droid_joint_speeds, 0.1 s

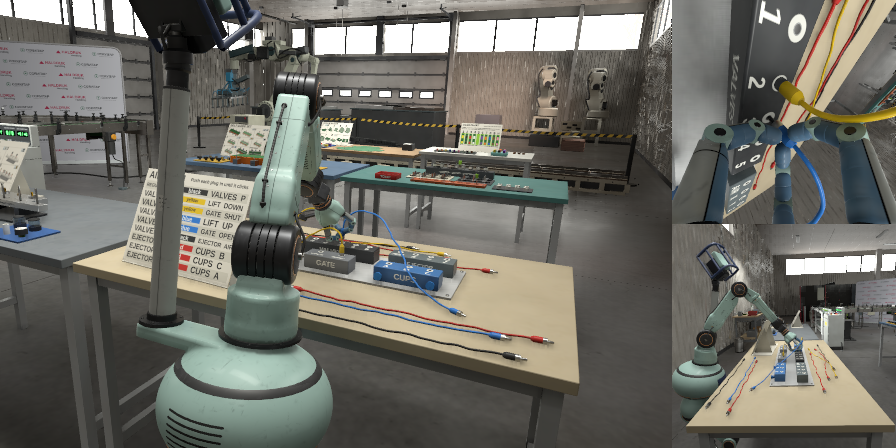R joints -18 21 109 -82 24 106, 579 99 85, 63 -18 -75, 73 -20 66, 11, tips 0 -11 132, 13 6 133, -13 6 133. Torso joints 218. Base. Camera -807 -483 510, 89 39 -25, 41 -91 3

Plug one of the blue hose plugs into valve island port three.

[0.01, 0.02, 0.03, -0.11, -0.02, 0.11, 1.00, 0.000, 0.000, 0.000, 0.000, 0.000, 0.000, 0.000, 0.000, 0.000, 0.000, 0.000, 0.000, 0.00]
